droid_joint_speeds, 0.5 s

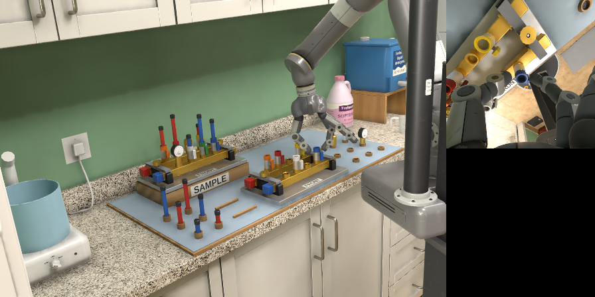R joints -21 14 3 117 -24 65 120, 457 149 1003, -7 -12 -99, -34 -93 13, 31, tips 0 -28 175, 30 120 161, 0 26 178, -30 119 161. Torso joints 752. Camera -887 789 1502, 92 -23 -31, -27 -96 -9

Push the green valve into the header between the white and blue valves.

[0.11, -0.04, -0.06, -0.19, -0.06, 0.24, -0.28, 0.79, 0.000, 0.000, 0.000, 0.000, 0.000, 0.001, 0.000, 0.000, 0.000, 0.000, 0.002, -0.002, 0.000]
